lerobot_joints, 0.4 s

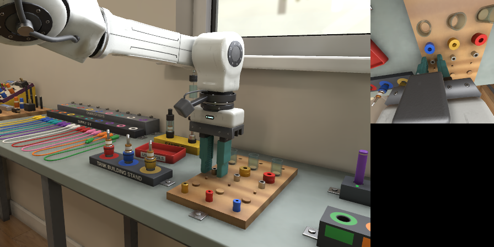R joints -81 51 92 81 -52 -83 -7, 734 229 28, 0 0 -100, 7 -100 0, 26. Torso joints 505. Base. Camera 277 -80 246, 74 63 -23, 65 -76 2
{"j1.pos": -80.9, "j2.pos": 51.5, "j3.pos": 91.5, "j4.pos": 81.0, "j5.pos": -51.9, "j6.pos": -83.5, "j7.pos": -6.9, "grip.pos": 28, "t1.pos": 505.1, "forward.pos": 0.0, "left.pos": 0.0, "turn_left.pos": 0.0}

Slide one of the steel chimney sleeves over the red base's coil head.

{"j1.pos": -81.0, "j2.pos": 51.5, "j3.pos": 91.6, "j4.pos": 81.1, "j5.pos": -51.9, "j6.pos": -83.5, "j7.pos": -7.0, "grip.pos": 9, "t1.pos": 505.1, "forward.pos": 0.1, "left.pos": -0.2, "turn_left.pos": 0.0}
